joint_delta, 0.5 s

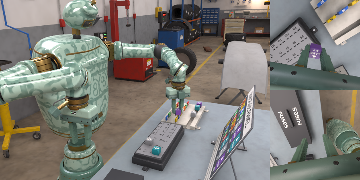R joints 111 83 -97 124 -124 117 -92, 355 -383 222, -1 0 -100, -100 -7 1, 40. L joints 94 36 -97 94 118 -100 40, 499 178 125, -1 1 -100, 75 66 0, 27. Torso joints 359. Base. Camera 819 -911 618, -43 84 -32, 90 45 -3

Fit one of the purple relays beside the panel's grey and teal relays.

R500500500500500499500500 L535314458456523543831473 B500500500
